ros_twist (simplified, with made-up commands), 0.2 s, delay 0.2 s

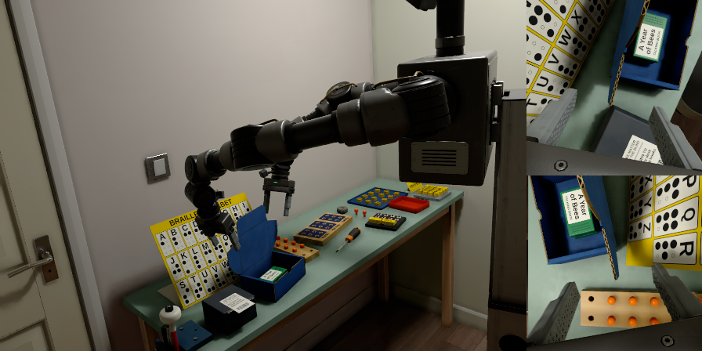R 647 -121 203, 2 37 -93, 100 -6 0, 77. L 665 174 204, -3 -38 -93, -100 6 0, 77. Base. Camera -99 1133 751, 51 -82 -27, -86 -50 -10

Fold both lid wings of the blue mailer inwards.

right_twist: {linear: {x: 0.003, y: 0.017, z: -0.030}, angular: {x: 0.01, y: 0.01, z: 0.02}}
right_gripper: {position: 0.008}
left_twist: {linear: {x: 0.001, y: -0.016, z: -0.035}, angular: {x: -0.01, y: -0.01, z: 0.00}}
left_gripper: {position: 0.008}
cmd_vel: {linear: {x: 0.000, y: 0.000}, angular: {z: 0.00}}
